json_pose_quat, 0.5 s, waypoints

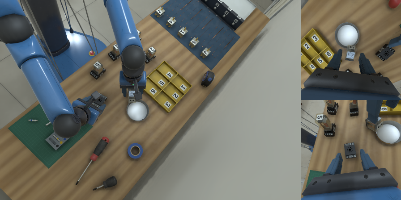R 535 -221 61, -15 60 -79, 97 25 0, 55. L 610 -88 89, 19 -3 -98, -73 -67 -12, 53. Camera 727 -365 847, -5 37 -93, 73 65 22
{"right": {"position": [0.535, -0.221, 0.061], "rotation": [0.257, -0.579, -0.747, -0.201], "gripper": 0.055}, "left": {"position": [0.610, -0.088, 0.089], "rotation": [0.026, -0.910, 0.403, -0.095], "gripper": 0.053}}

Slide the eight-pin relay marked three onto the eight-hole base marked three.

{"right": {"position": [0.524, -0.194, 0.022], "rotation": [0.257, -0.582, -0.744, -0.202]}, "left": {"position": [0.617, -0.090, 0.044], "rotation": [0.031, -0.912, 0.400, -0.090]}}
